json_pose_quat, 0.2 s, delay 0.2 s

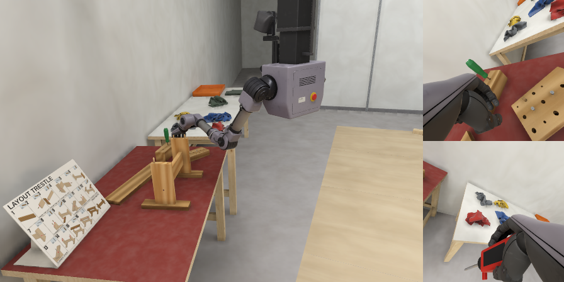R 660 -379 332, 0 0 -100, 97 26 0, 31, tips -7 19 121, 22 61 123, 5 70 125, -13 77 122, -32 65 110. L 625 353 119, 5 7 -100, -100 -3 -5, 16, tips 15 -32 124, 22 -62 126, 5 -63 125, -11 -40 66, -27 -38 59. Base. Camera -1009 1213 801, 78 -53 -34, -58 -81 -6
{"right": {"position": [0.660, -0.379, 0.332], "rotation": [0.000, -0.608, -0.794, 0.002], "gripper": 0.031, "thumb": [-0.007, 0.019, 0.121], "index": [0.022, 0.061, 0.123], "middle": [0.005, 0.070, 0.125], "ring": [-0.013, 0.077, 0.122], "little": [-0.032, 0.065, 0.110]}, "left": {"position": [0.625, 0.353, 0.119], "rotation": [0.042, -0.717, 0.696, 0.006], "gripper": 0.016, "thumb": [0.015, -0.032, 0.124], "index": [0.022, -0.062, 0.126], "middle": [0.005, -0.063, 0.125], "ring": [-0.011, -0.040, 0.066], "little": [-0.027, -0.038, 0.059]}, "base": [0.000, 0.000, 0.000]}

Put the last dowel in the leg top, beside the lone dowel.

{"right": {"position": [0.660, -0.379, 0.333], "rotation": [-0.001, -0.608, -0.794, 0.003], "gripper": 0.016, "thumb": [0.011, 0.067, 0.105], "index": [0.020, 0.039, 0.112], "middle": [0.006, 0.054, 0.119], "ring": [-0.010, 0.069, 0.121], "little": [-0.025, 0.066, 0.110]}, "left": {"position": [0.647, 0.295, 0.086], "rotation": [0.041, -0.654, 0.755, 0.000], "ring": [-0.012, -0.040, 0.066]}}
